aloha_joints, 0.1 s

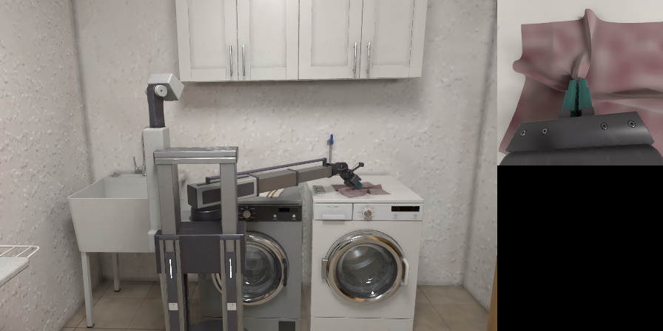R joints 55 232 232 -10 -44 -165, 598 -829 873, 31 -67 -68, -91 -42 -1, 3. Torso joints 525. Base. Camera -1511 -242 1461, 98 3 -21, 3 -100 -2
[0.964, 0.232, 0.232, -0.182, -0.764, -2.885, 0.03, 0.525, 0.000, 0.000, 0.000]

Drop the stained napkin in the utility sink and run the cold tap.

[0.964, 0.232, 0.232, -0.180, -0.769, -2.886, 0.05, 0.526, 0.000, 0.000, 0.000]
